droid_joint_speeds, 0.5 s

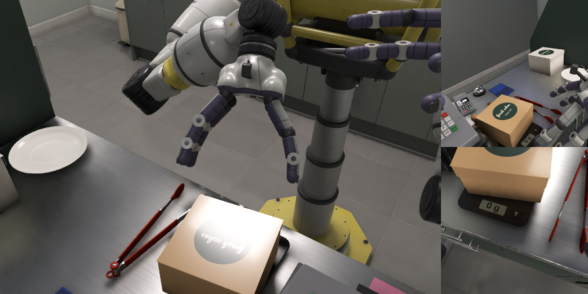R joints 59 18 -50 127 32 -111 144, 691 -52 116, 68 19 -71, 27 -96 0, 202, tips 29 -117 235, 29 117 235, -29 117 234, -29 -117 234. L joints 45 4 11 137 61 -99 80, 636 185 402, 64 -77 -7, -77 -63 -15, 202, tips 29 117 235, 29 -117 234, -29 -117 234, -29 117 234. Torso joints 585. Camera 1282 227 687, -68 -38 -63, -48 88 0

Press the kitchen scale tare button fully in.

done
